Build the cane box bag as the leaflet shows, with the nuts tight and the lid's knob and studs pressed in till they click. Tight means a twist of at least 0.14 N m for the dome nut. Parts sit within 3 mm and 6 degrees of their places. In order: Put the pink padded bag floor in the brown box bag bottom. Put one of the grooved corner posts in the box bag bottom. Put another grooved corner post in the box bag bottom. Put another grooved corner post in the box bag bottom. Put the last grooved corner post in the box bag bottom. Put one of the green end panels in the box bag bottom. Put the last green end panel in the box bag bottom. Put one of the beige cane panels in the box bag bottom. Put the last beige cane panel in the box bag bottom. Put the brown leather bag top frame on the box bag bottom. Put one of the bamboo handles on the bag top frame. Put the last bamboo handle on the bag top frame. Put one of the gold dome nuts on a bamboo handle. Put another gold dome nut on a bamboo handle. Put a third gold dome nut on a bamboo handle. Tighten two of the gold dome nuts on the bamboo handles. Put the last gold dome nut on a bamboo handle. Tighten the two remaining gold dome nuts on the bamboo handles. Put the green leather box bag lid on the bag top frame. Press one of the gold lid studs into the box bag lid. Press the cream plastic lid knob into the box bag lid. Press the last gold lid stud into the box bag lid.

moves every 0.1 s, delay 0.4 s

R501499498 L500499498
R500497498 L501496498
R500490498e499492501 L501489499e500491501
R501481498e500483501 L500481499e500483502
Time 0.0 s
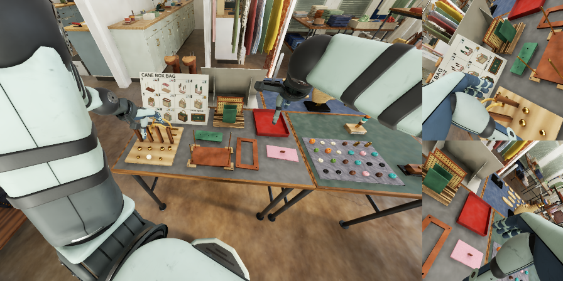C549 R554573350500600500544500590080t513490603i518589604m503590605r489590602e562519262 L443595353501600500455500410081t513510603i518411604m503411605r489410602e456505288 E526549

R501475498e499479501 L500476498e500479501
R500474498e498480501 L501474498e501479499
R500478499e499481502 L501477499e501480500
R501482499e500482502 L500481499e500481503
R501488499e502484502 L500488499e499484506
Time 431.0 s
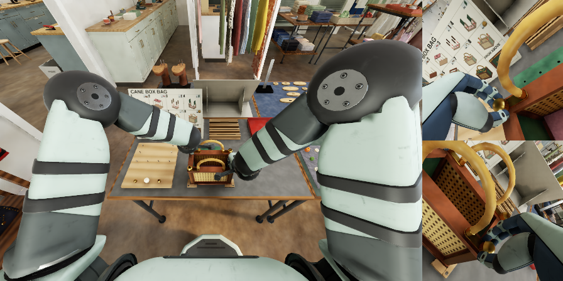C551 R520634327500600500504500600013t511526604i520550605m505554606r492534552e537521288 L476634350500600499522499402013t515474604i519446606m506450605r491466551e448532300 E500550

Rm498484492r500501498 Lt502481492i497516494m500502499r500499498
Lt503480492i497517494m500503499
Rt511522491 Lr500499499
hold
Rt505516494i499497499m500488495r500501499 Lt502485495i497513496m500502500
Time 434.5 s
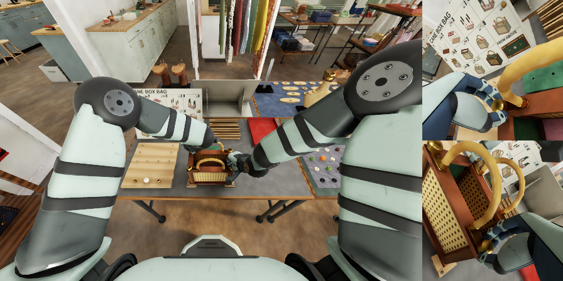C551 R520634327500600500472500596014t511526604i520553605m505552604r492534553e551521291 L476634350500600500551500414013t512473604i520447605m504448605r491466553e456535301 E500550

R502499500501531500500t508522492i498493498m499487495r500500498 L502499499500530500500t496479491i497516494m500506497r500499498
R502499499501513500500t510521492m499486494r500501498 L502499499500513500500t493480492r500499498
R503499498500503500500t512522492 L503498498500504500500r500499498
Rt513522492 Lt490480492
Rt506522491i499493497m499483492r500501499
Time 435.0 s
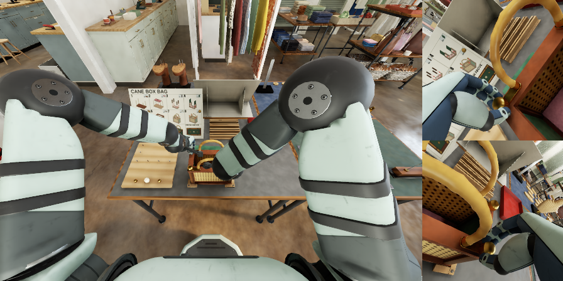C551 R520634327500600500547500588012t507527603i520549604m506555605r492534550e533526292 L476634350500600500477500403011t519472604i520445606m505451604r491466550e434532299 E500550

Lt489480491m501504498r500499499
Rt504519493i499494498m499484494 Lt494482493i498515495
R503499498t501509497i499498499m499493497 Lt495492497i499507498m500502499
R504499498500499500500t500499500i499501500m499500500r500499501 L503499498500499500500t508501500i499500500m499499500r500501501
R504499498500498500500m500501500e506501503 L503499498500498500500i499499500m500498500
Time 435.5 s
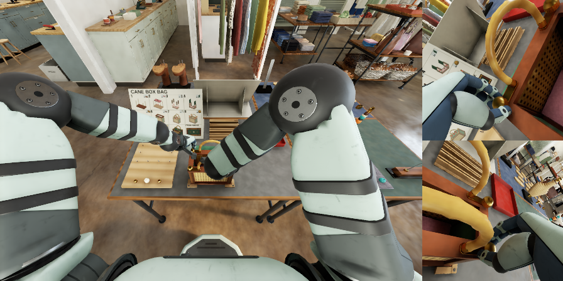C551 R520634327500600500557500582010t513528604i519548604m506555606r492535548e531527292 L476634350501600500466500406011t520472604i520445606m504452604r491464547e430532298 E500550

R504499498500497500500t500499500i500501500 L503499498500497501500t507501500i500499500m500497501
R503500498500483500500i500501500m501501500 L503500499500484501500i500499500m500497501
R503500498500465500500t500499500i500502500m500502500 L503500498500465500500t502501500i500498500m500497501
R504500498500456501500t499495500i500507500m500505499r500500501e539491501 L504499498500456500500t501504500i500495500m500492501r500500501
R504500498500456501500t499494500i500509500m500503499r500500504e537488496 L504498499500456501500t496505500i500497500m500491501r500501504
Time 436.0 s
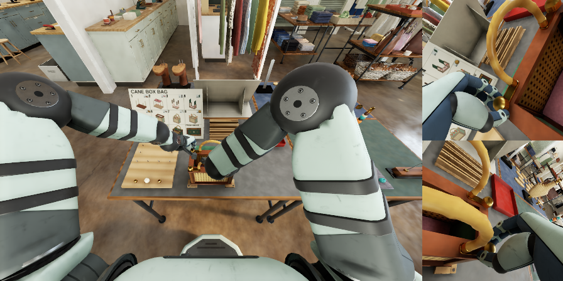C551 R521634327500600500556500583013t513527604i520549604m505556606r492535548e532527292 L476634350501600500467500405013t516474604i520444606m504453603r491464547e431532298 E500550

R502500498500458500500t498494500i500509500m500501499r500499505e532488493 L502499500500458501500t495504500i500500499m501491500r500501505
R499498499500466500500t499498500m500499500r500499505e531494496 L499499499501465501500t494502500m501494500r500501505
R498497500501476501500i500501500r500500504 L498499499501476500500m501499500r500501504
R498498500501486501500i500498500m500499500 L499500498500487500500
L500500498500495501500t499500500m500502500r500500502
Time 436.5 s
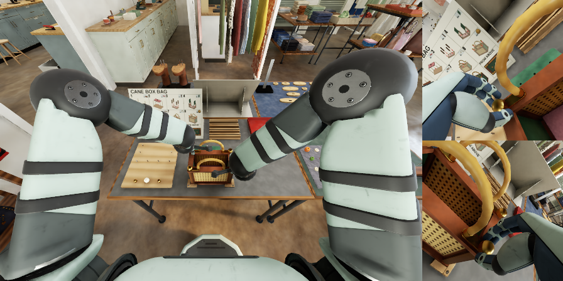C551 R521634327500600500500500600023t513522604i520556605m506560605r492534549e544522292 L476634350501600499525499403023t519478604i520440606m504444605r491465549e448532300 E500550

Ri500499501 L499499499t499500500
hold
hold
hold
hold
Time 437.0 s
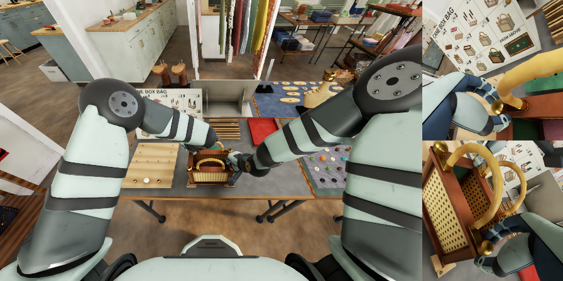C551 R521634327500600501462499593026t512520604i520559605m506559605r492534555e556521291 L476634350500600500560499420026t514480604i520441605m506441605r491466555e458536301 E500550

hold
Rt500501500i500497499m500498500 Lt500499500i500501500m500501500
Rt500505500i500494499m500495500 Lt500495500i500505500m500505500
Rt500508500i500494500 Lt500496500i500508500m500508500
Rt500504500m500495500 Lt500496500i500504500m500504500
R500500498500501500500t500498500i500496500m500495500 L500499499500501499500t500496500i500504500m500504500
Rt500501500i500499500m500499500 Lt500496499i499502499m500501499
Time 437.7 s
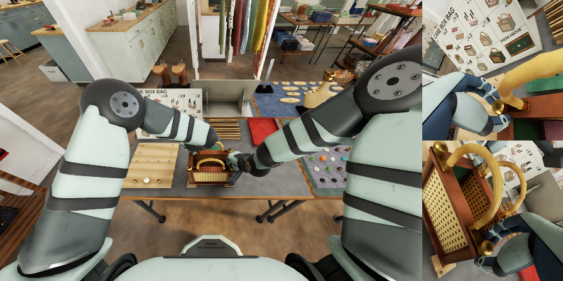C551 R521634327500600501462499593024t512520604i520557605m506558605r492534555e557521291 L476634350500600500560500420025t513479604i520442605m505442605r491466555e459536301 E500550

Rt501510497i499495498m500497498r500500499 L500500499500501500500t501488496i499506498m499506498r500500498
R500500498500503500500t502519494i498491497m499493496r500500497 L500500499500504500500t502479492i498510496m499509496
R500500499500517500500t503524491i498488496m499489495e483501503 L500499499500517500500t502478491i498511496m499510495r500500497
R499499499500532500500t503522492e467503503 L499499499500531500500i498512497m500511496
R498498500500539499500i498487495r500500498 L498499499500539500500t501479492i498512496m500510496r500500498
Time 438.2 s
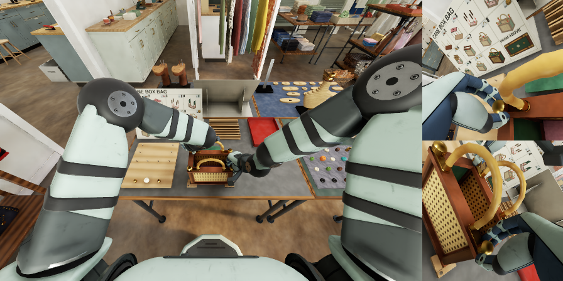C551 R521634327500600501463499593017t512523604i520553606m506553606r492534555e556521291 L476634350501600499560499420016t513476604i520447605m505447605r491466555e458536301 E500550

R499499500500542499500t506520492r500500498 L499499499500542499500t500482493m500508497r500500498e452495498
R499499500501544500500r500500498e460510499 L500500499500543499500t498486495i499511496m500505498r500500498
R500498499501543500500t510521492i497489496r500500498e480516508 L501500499500542500500t497484494i499514495r500500498
R502498499501529500500t510519493i497492497r500500498 L502499499500529500500t496482493i499515495m501504498r500499498
R503499499500512500500t512520493i497491497m500488495r500500498e498506505 L502499499500512500500t494480492m501504498r500499498
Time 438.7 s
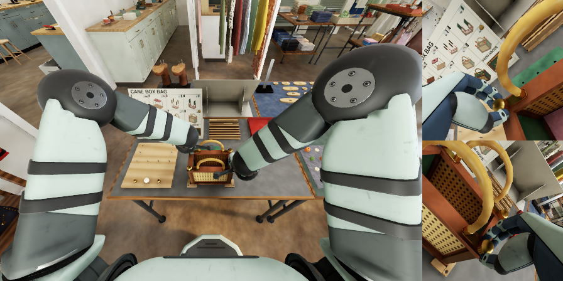C551 R521634327500600499510501600012t507527603i521551605m505551604r492534552e543522291 L476634350500600499515499401013t516473604i519446606m504450604r491466552e448532300 E500550

Rt512521492m500487494r500501498 Lt499480492i498517494r500499498
Rt513521492 Li497517494r500499498
Ri498489496m499489495
Lt503480493r500499499
Rr499501499 L501499499500500500500
